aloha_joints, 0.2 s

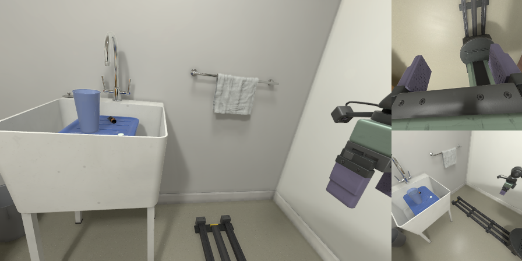R joints -15 88 90 0 -90 15, 609 147 422, 0 0 -100, 0 -100 0, 94. Torso joints 685. Base. Camera 452 467 563, 91 -23 -34, -20 -97 13
[-0.257, 0.088, 0.090, 0.000, -1.571, 0.257, 1.00, 0.685, 0.000, 0.000, 0.000]

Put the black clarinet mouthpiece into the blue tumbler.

[-0.257, 0.088, 0.090, 0.000, -1.571, 0.257, 1.00, 0.685, 0.004, 0.000, 0.000]
